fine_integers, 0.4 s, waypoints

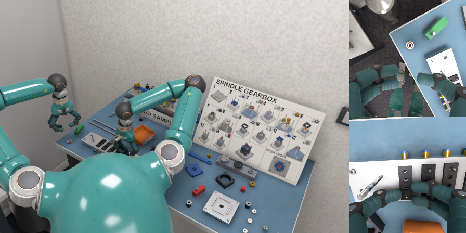R 342 -124 31, 0 0 -100, 77 64 0, 14, tips 0 -18 130, 12 13 131, -12 13 131. L 478 110 114, 0 0 -100, 18 -98 0, 26, tips 0 22 129, 12 -21 131, -12 -21 131. Base. Camera -625 52 1014, 73 -30 -62, -33 -94 7
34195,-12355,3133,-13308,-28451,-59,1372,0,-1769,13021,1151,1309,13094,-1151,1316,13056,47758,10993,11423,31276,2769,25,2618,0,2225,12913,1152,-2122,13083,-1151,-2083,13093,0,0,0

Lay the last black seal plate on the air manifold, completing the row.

34195,-12353,3132,-13299,-28444,-35,1563,0,-1918,13022,1151,1461,13096,-1152,1470,13064,47754,10992,11442,31275,2769,29,2645,0,2237,12917,1152,-2185,13073,-1151,-2093,13085,4,12,-1
